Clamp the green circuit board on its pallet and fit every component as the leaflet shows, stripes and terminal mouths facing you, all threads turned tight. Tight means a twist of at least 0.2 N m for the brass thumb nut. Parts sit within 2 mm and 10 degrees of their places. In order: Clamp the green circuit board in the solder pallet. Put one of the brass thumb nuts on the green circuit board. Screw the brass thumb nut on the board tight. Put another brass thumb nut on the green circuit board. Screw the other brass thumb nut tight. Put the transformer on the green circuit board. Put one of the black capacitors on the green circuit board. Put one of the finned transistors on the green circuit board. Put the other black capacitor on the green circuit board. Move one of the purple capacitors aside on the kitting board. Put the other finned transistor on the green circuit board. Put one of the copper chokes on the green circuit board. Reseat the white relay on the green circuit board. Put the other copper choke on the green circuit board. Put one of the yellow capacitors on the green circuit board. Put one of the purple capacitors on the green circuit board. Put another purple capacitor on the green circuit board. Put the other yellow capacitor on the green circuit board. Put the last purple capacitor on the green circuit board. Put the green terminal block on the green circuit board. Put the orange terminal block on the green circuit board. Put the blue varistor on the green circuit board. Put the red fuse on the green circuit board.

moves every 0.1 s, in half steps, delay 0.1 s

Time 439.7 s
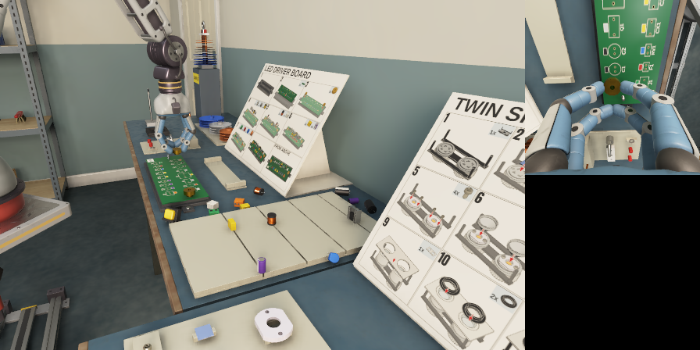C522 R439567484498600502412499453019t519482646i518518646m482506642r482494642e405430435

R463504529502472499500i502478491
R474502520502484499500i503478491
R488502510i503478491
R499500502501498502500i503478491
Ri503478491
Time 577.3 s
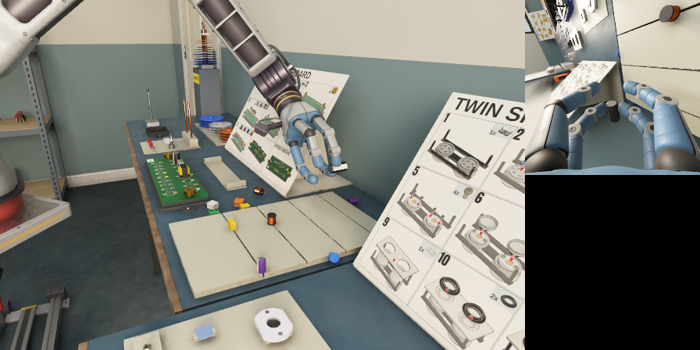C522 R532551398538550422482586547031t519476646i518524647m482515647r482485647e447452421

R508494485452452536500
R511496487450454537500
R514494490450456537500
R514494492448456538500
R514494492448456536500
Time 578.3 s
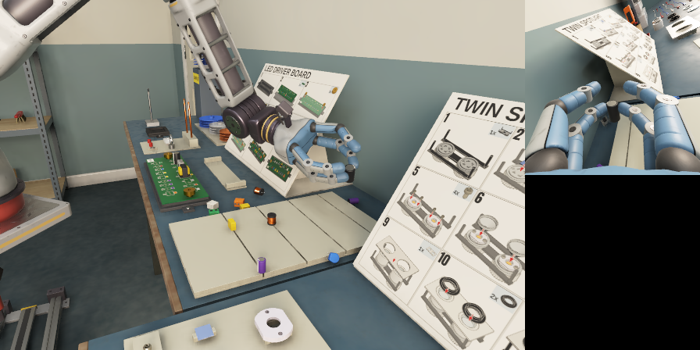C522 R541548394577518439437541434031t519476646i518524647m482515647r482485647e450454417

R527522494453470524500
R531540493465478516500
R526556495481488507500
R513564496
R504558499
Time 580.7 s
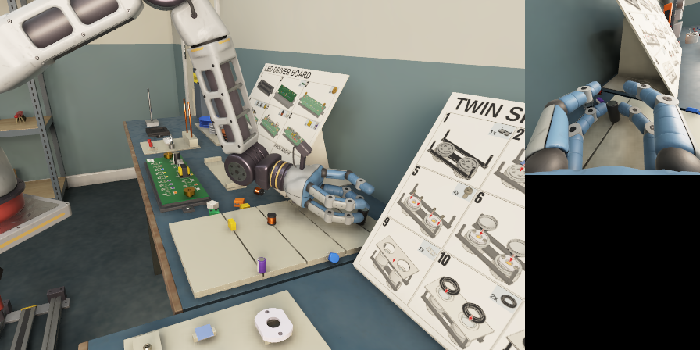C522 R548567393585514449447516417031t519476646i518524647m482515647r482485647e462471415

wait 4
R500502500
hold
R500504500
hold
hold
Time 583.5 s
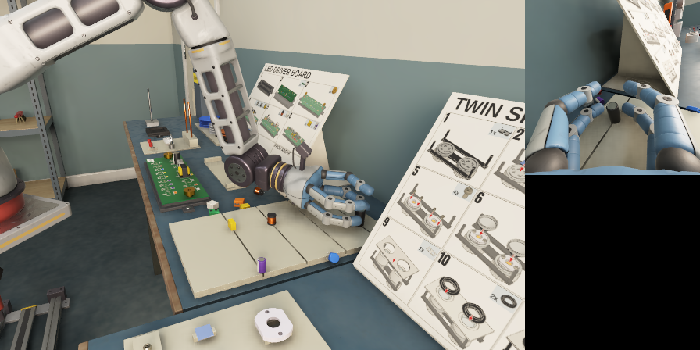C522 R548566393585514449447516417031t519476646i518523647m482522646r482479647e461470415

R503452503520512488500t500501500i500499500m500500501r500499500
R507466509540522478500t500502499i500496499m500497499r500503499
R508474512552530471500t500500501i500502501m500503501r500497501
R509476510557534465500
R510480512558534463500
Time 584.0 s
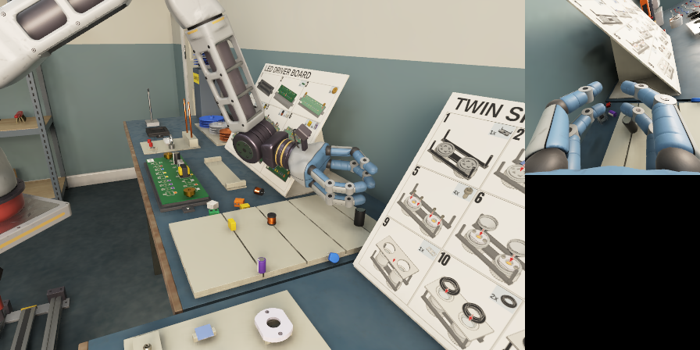C522 R549558394577517439440548436026t519478646i518520646m482520646r482480646e458464417

R509478508558536463500
R509478508556536463500
R510478506556536461500
R509478504556536461500
R507478502556536461500
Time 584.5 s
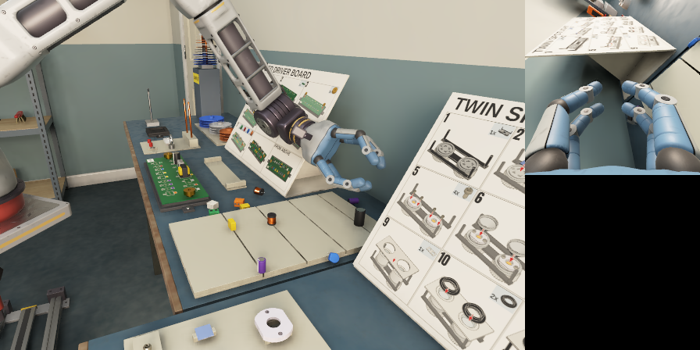C522 R551552396563528427452588493027t519478647i518522647m482522647r482479647e455462420

R505482503554538462500
R504488501552540462500
R504492499552540462500
R503496495552542462500
R502498493552544464500
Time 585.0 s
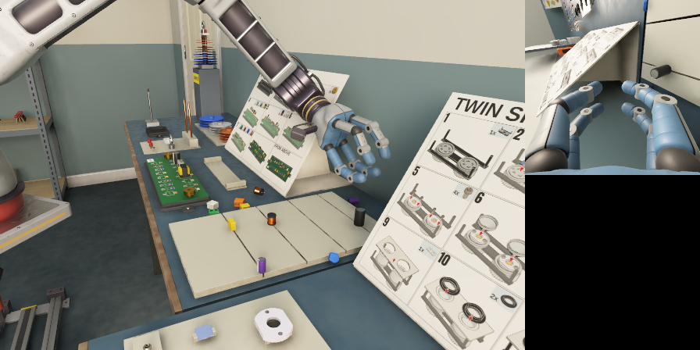C522 R552549396547547425498585552027t519478647i518522647m482522647r482479647e454459418

R502500493550546465500
R501498489548548465500
R499502488549548467500
R499502488547550468500
R498504486546552470500
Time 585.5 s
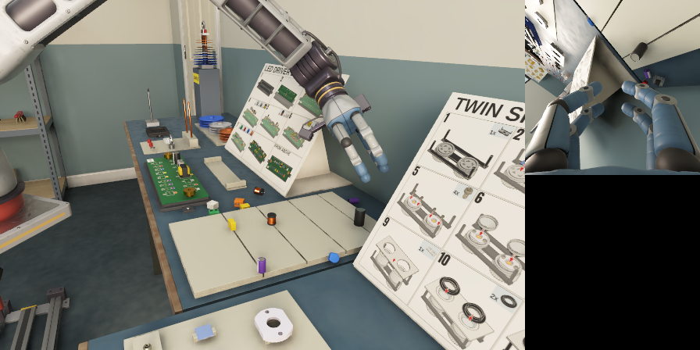C522 R552550394534566433544552573027t519478647i518522647m482522647r482479647e454458414

R496508487546552470500
R494508487544554473500
R495512489541552476500
R495516491536546479500
R496522493527536486500
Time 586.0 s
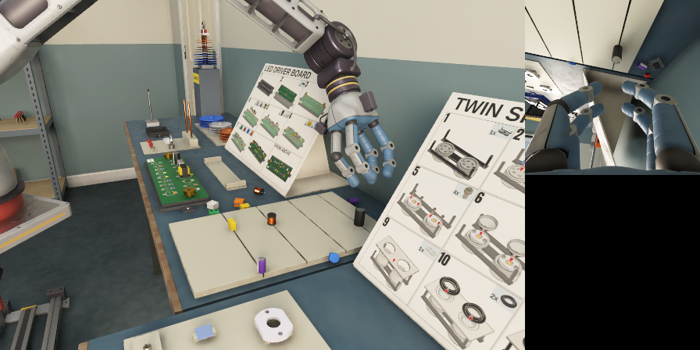C522 R550553391523584450586507550027t519478647i518522647m482522647r482479647e454456406

R496532495517524493500
R499538498509512495500
R498536501
R500520500500500500500
R500506500
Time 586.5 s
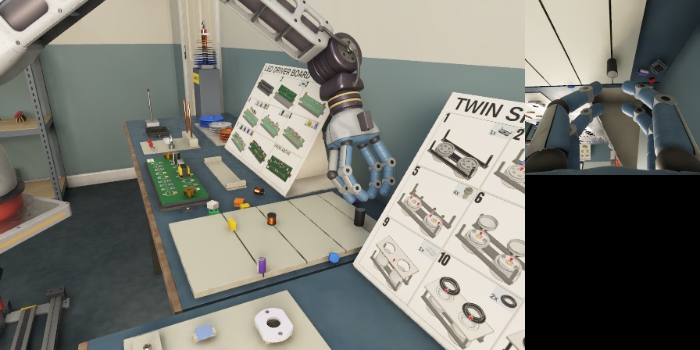C522 R550561391520587454592500540027t519478647i518522647m482522647r482479647e456458405

R500500500
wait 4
R499510498502502501500
R501522498504502501500
R501528498502502501500
R501524498
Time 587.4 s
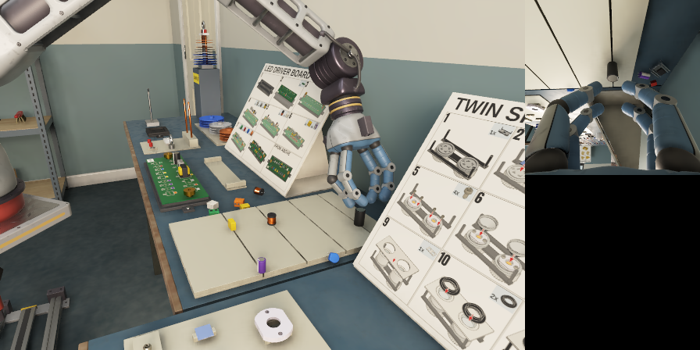C522 R550564390519587456592500539027t519478647i518522647m482522647r482479647e458460404

R502518499
R500512500
R500508500502500499500
R500506500
hold
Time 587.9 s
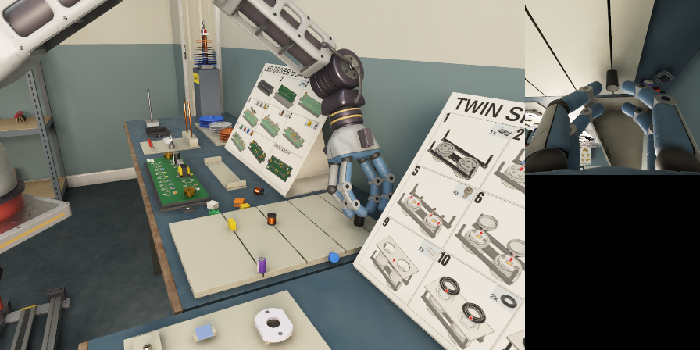C522 R550568390519588456592500539027t519478647i518522647m482522647r482479647e459462404

hold
hold
Rt500504500i500496500m500497500r500503500
Rt500506500i500495500m500495500r500505500
Rt500506500i500495500m500495500r500505500
Rt500506500i500495500m500495500r500505500
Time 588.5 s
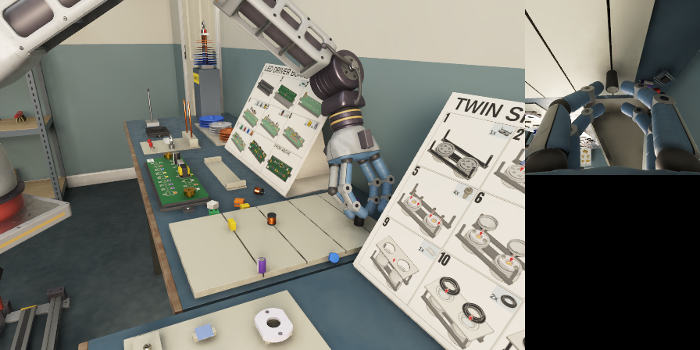C522 R550568390519588456592500539019t519483647i518518647m482519647r482482647e459462404

Ri500494500m500495500r500505500
Rt500502499i500498499m500499500r500501500
Rt500507497i500490496m500493497r500508497
Rt500513494i500482492m500486493r500515493
Rt500516493i500477490m500481491r500519491
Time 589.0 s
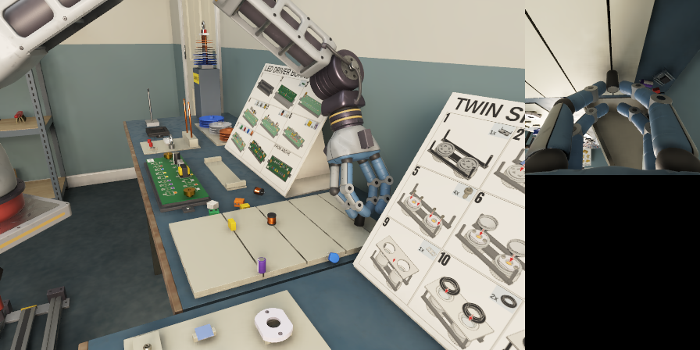C522 R550568390519588456592500539015t519486647i518516647m482512645r482489645e459462404

Ri500478490m500487494r500513494
R498486501t500516493i500477490m500488495
R498462501
R482442511505510496500
R456436527516526491500
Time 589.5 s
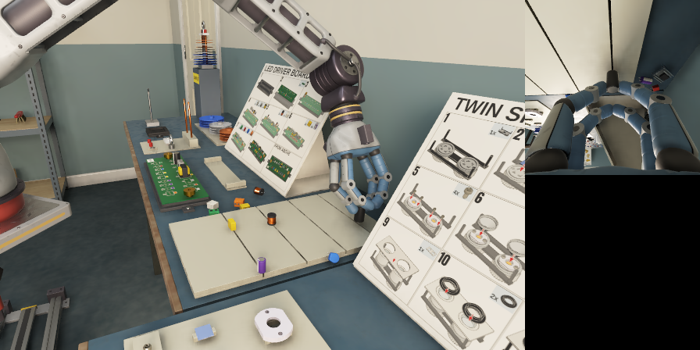C522 R549563390519588456592499538013t519486646i518515646m482506643r482495643e456458404

R429450543528542488500
R410476555535554490500
R403498561536562494500
R405504560535566498500
R413506558534570501500
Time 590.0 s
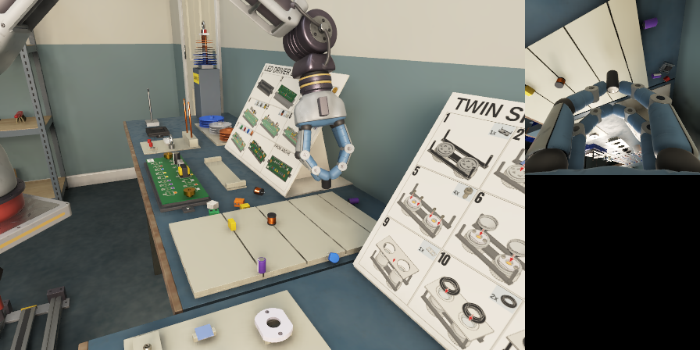C522 R531555402512595472599487499013t519486646i518515646m482506643r482494643e445445404

R418504555534572501500
R422504553530572502500
R424502553528572504500
R427504556527574507500
R428502554526574509500
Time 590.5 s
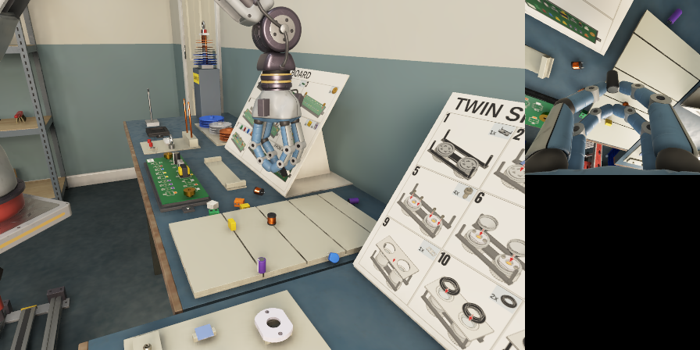C522 R508556417501600495577496437013t519486646i518515646m482506643r482494643e435436404

R430502555523572514500
R434500554521572515500
R435500556519572517500
R435498556518572520500
R435498556517572522500
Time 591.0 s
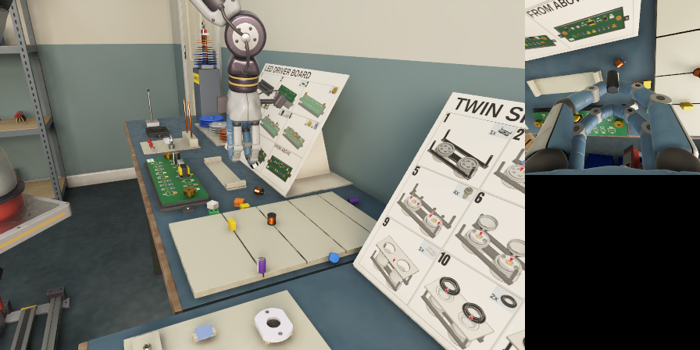C522 R490556432493598517520518404013t519486646i518515646m482506643r482494643e426430404

R435496556517572522500
R434496560515572525500
R433496563513570530500
R427496564511568532500
R424496567509568533500
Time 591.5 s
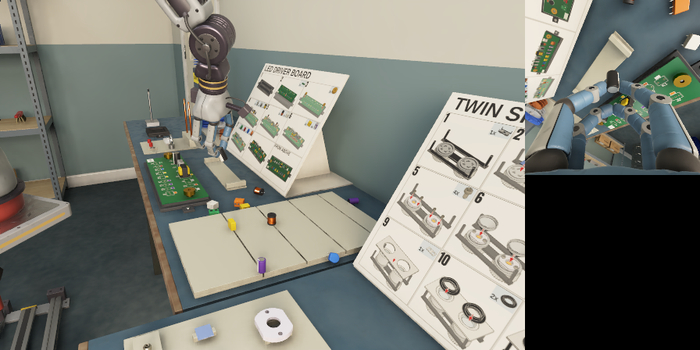C522 R470555450489592537446525420013t519486646i518515646m482506643r482494643e417425407

R420498571507562533500
R420500569505554534500
R430510560502540530500
R445524547501526525500
R466538533499514517500
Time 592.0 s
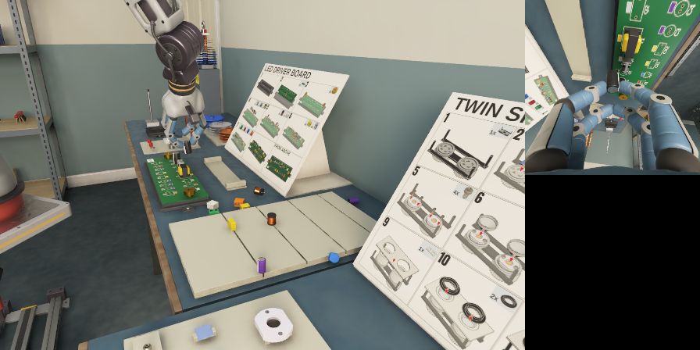C522 R451555466485588546411508454013t519486646i518515646m482506643r482494643e411424411

R483540515498506509500
R497532505499502504500
hold
R500504500
hold
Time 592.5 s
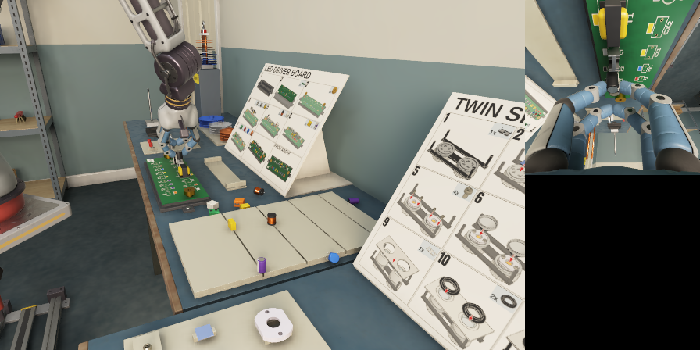C522 R446563470480587546408500461013t519486646i518515646m482506643r482494643e417428416

R500500500
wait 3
R500502500
R499504498500504500500
R499504496500506500500
R499504498
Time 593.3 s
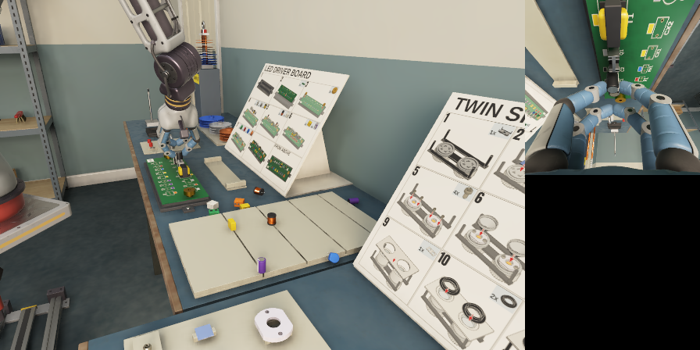C522 R446564470481587546407500462013t519486646i518515646m482506643r482494643e417428416

R500506500
R500506500
R500506500
R500506500
R500506500
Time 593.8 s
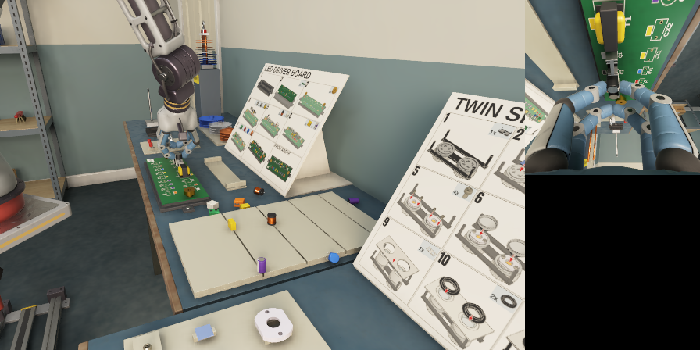C522 R446565470481587547407500463013t519486646i518515646m482506643r482494643e418428417

R500500500
hold
hold
hold
hold
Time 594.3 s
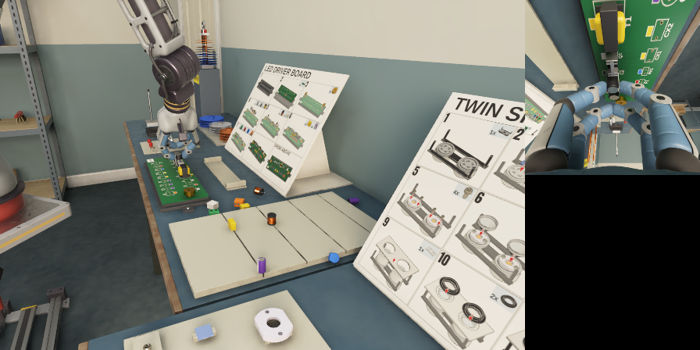C522 R446565470482587546407500463013t519486646i518515646m482506643r482494643e418428417

hold
R500500500
R500498500
R498496501
R496498501
hold
R498504501
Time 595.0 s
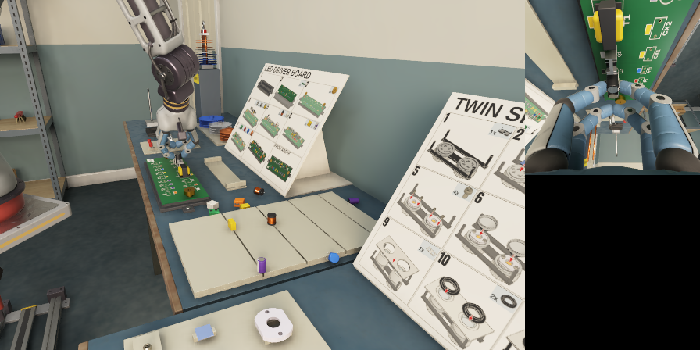C522 R446565470482587547407500463013t519486646i518515646m482506643r482494643e417428417

hold
R500502500
hold
R502502501
hold
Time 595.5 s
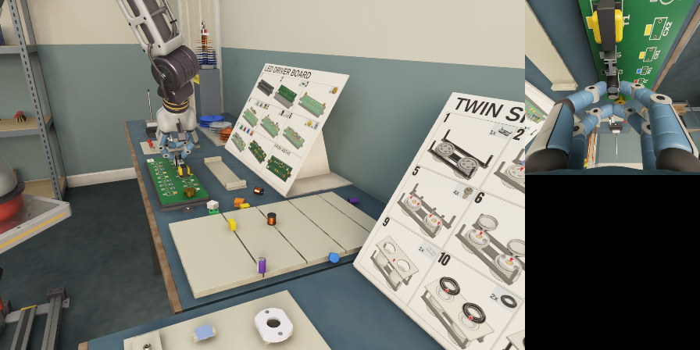C522 R446565470481587547407500463013t519487646i518515646m482506643r482494643e417428417

R502502501
hold
hold
R500502500
hold
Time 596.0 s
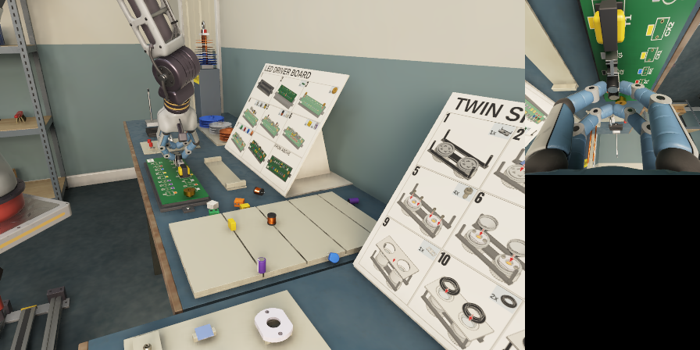C522 R446565470481587546407500463013t519486646i518515646m482506643r482494643e418428417

R500504500
R500506500
R500506500
hold
hold
hold
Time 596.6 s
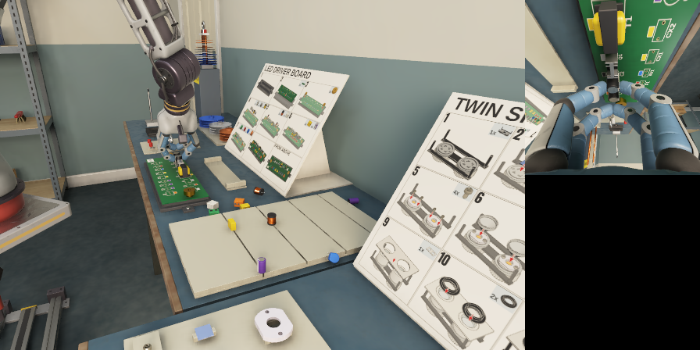C522 R446566470482587546407500463014t519486647i518516647m482506643r482494643e419429418

Rt500509497i500487495m500494497r500506497
Rt500501500i500499500m500499500r500501500
Rt500499500i500501500m500501500r500499500
R500504500
Rt500499500m500501500r500499500
Ri500501500
Rt500496500i500504500m500504500r500496500
Rt500494499i500506499m500509501r500491501
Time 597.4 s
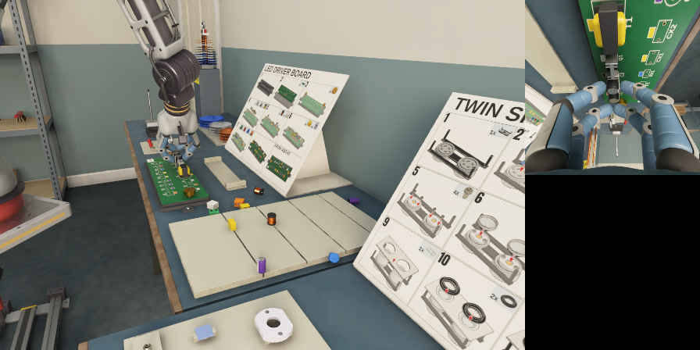C522 R446567470482587546407500463018t519484647i518518647m482508643r482492644e419429418

Ri500504499m500510502r500489502
Rt500498500i500501500m500509503
Ri500499501r500494502
Rm500503501
R500490500i500499500
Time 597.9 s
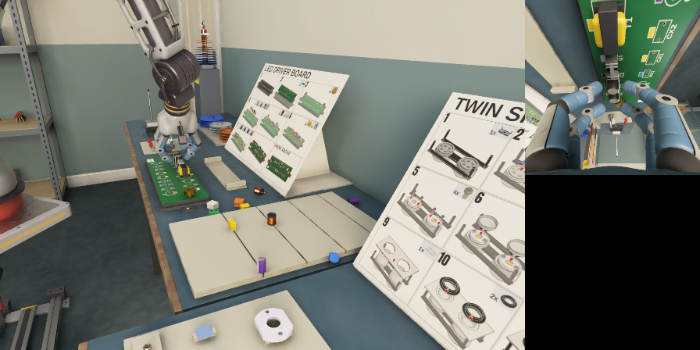C522 R446567470481587547407500463027t519479647i518522647m482520646r482480646e419429418

R499468498m500501500
R512448490
R535440478
R562450462
R583472447
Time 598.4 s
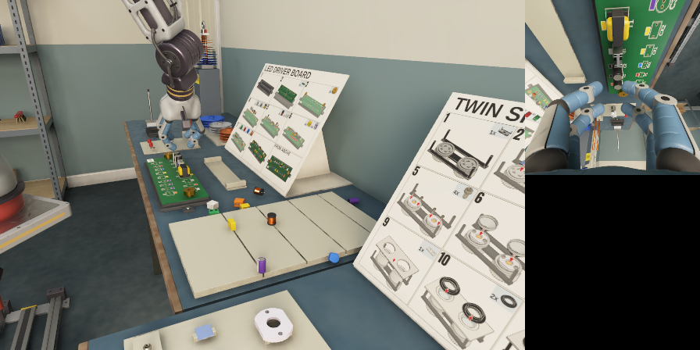C522 R453555466482587547407500463026t519479647i518521647m482521646r482480646e414425411

R593492440
R593500440
R585504447
R572508454
R560510462
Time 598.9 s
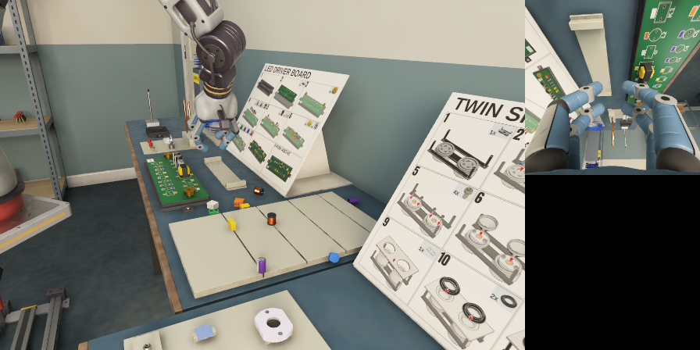C522 R476555451481586547407500463026t519479647i518521647m482521646r482480646e426430405

R548512470
R532510481
R514506492
hold
hold
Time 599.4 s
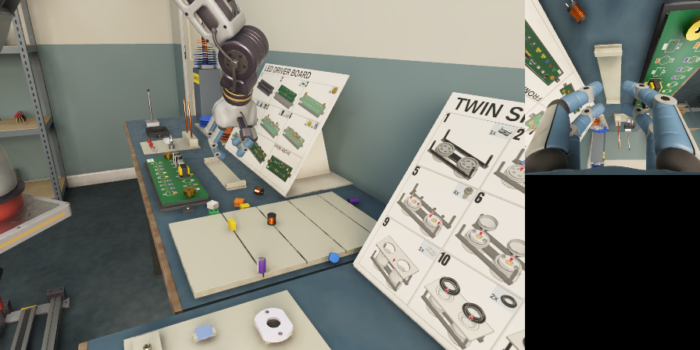C522 R483557447481586547407500463026t519479647i518521647m482521646r482480646e431433403

hold
Rt500498501i500502501m500502501r500497501
Rt500487504i500513504m500514504r500486504
Rt500468504i500532504m500533504r500468504
Rt500459500i500543500m500543500r500456500
Rt500464497i500539496m500539496r500461496
hold
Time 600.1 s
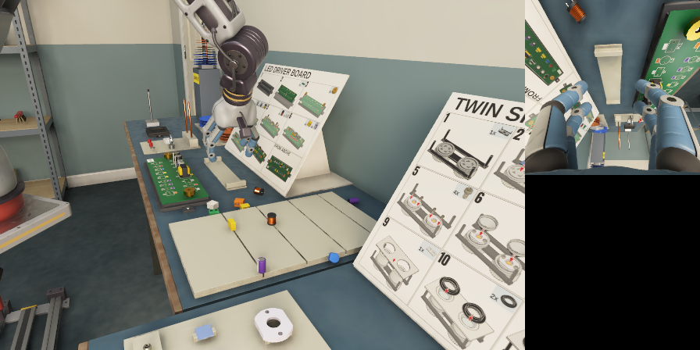C522 R483557447481586547407500463099t519442650i518557651m482557650r482442651e431433403

Rt500488497i500511497
hold
hold
R515500487501488489500t500509500i500497500m500497500r500503500
R532500474502474479500t500513500i500494500m500494500r500507500
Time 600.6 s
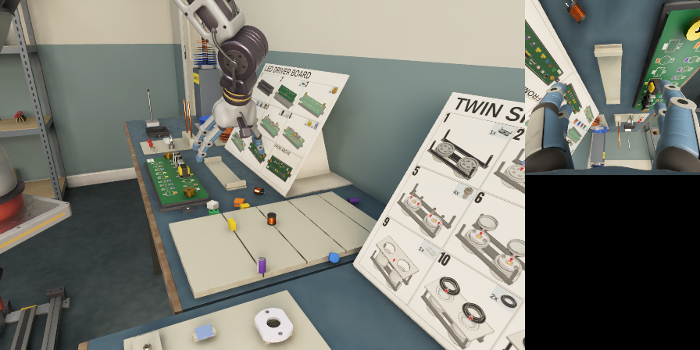C522 R483557447482586547407501462126t519425647i518573647m482573647r482427647e432433403

R542500465503460468500t500512500i500491500m500491500r500509500
R547502460505450459500t500508500i500490500m500490500r500510500
R548504457504442455500t500506500i500490500m500490500r500510500
R546506458500438456500t500505500i500490500m500489500r500510500
R542506459498436455500t500504500i500490500m500489500r500511500
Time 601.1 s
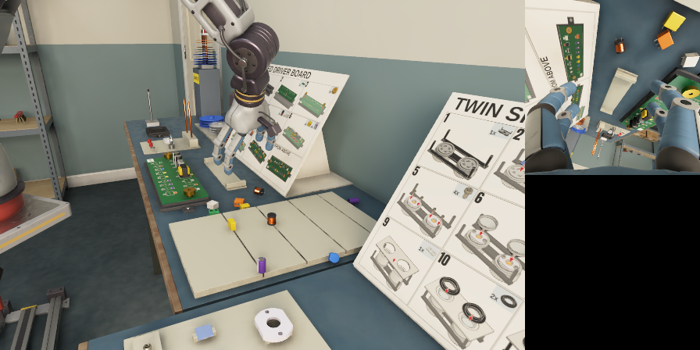C522 R495557437491589544437530428101t519442647i518559647m482559647r482441647e434435399

R540506459498434455500t500505500i500490500m500489500r500511500
R541506461496432457500t500506499i500490499m500489498r500511498
R542506463494432458500t500507499i500489495m500489493r500511493
R542506463492434459500t500508500i500489491m500489489r500511489
R541506461490434459500t500508497i500490488m500490487r500510487
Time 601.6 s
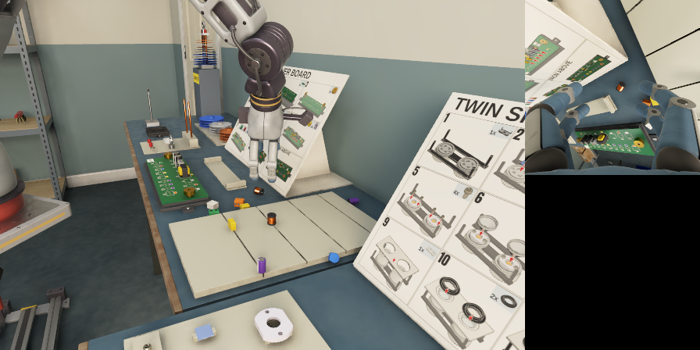C522 R506559428500591541497541409078t519450646i518544646m482542645r482458644e437437396

R543506463489432460500t500509493i500491488m500491490r500510490
R544504465487432460500t500508490i500490492m500491494r500510494
R545504467485432463500t500509488i500490496m500490498r500510498
R545502467485432463500t500509491i500493499m500495500r500505500
R545504468483432463500t500509495i500495500m500495500r500505500
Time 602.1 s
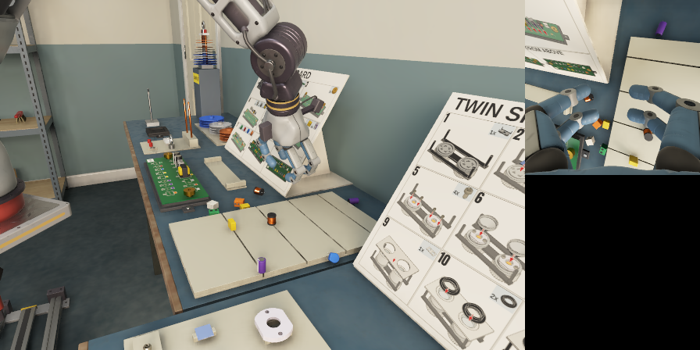C522 R519560417511593534568518429043t519467634i518526631m482525631r482475631e441440392

R546502470481432464500t500507498i500495500m500496500
R548500472479432464500t500506499r500503500
R548498472480432466500t500505500i500498500
R549498474478432467500t500503500r500501500
R547496474476432467500t500504499i500495498m500495498r500505498
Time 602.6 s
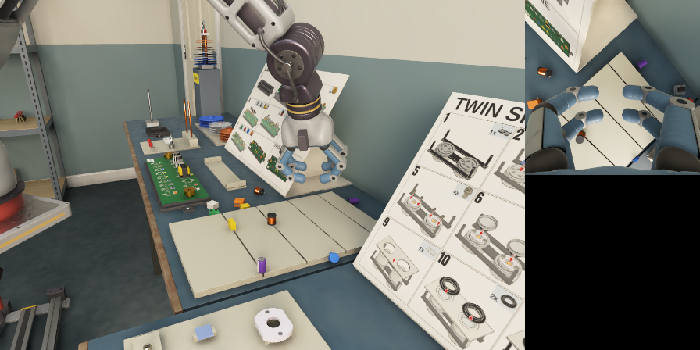C522 R532561409522593530597483483028t519477631i518521630m482521631r482479631e445443390

R547494476474432468500t500502500i500499500m500499500r500501500
R548494478472434468500t500502499i500497499m500497499r500503499
R548494480470434469500t500500501i500502501m500502501r500498501
R548494480470434469500
R548494480469434471500
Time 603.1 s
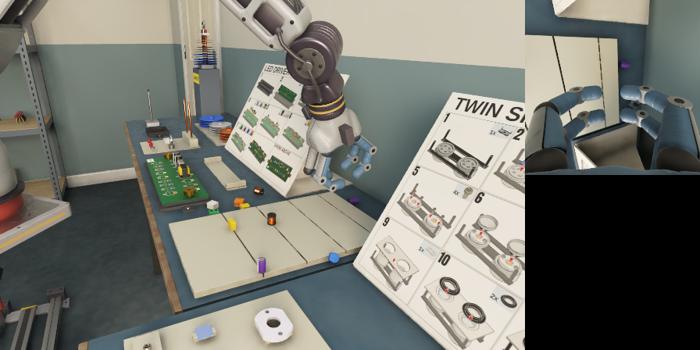C522 R545559403532592524578460548023t519480630i518519630m482519630r482481630e448447389

R546494481467434472500
R549492482465434472500
R548494480463434473500
R550498479461436474500
R550504479462436476500
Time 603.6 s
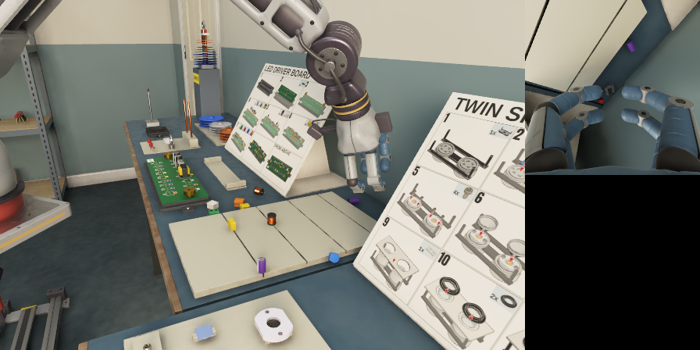C522 R558557398542589519524469592024t519479631i518520630m482520631r482480631e452451388

R546518481463440479500
R541530482466446483500
R528546490471458487500
R517554495481470493500
R508550500491484496500
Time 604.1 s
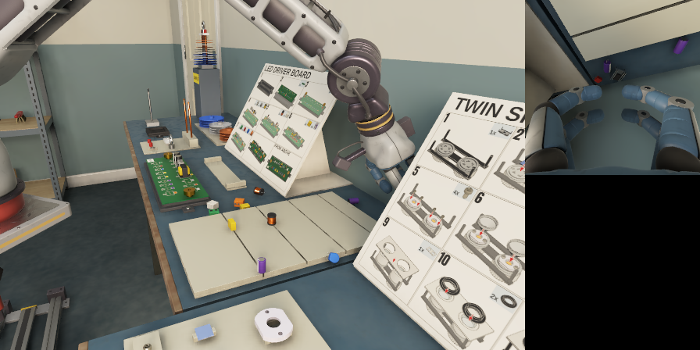C522 R569565394548587515475497597024t519479631i518520630m482520631r482480631e459461387

R502542499
R500524500
R500510500500500500500
hold
hold
